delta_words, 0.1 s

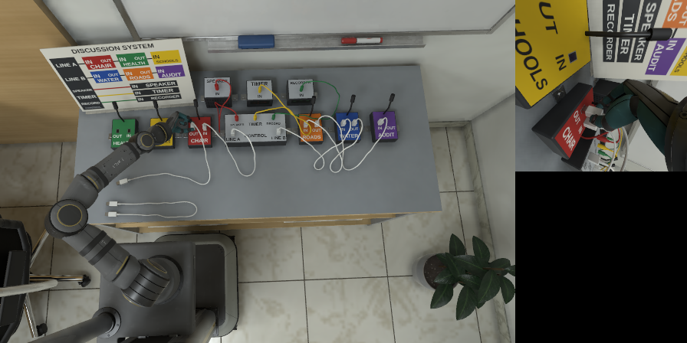R -212 1216 452, 72 69 1, -2 0 100, 4, tips 12 28 104, 13 51 105, 5 38 53. Base. Camera 1280, 2 97 23, 100 -2 0

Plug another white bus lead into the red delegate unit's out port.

R down 6 tipaway 0 close 4t502512496i502487496m500500501 B500500500
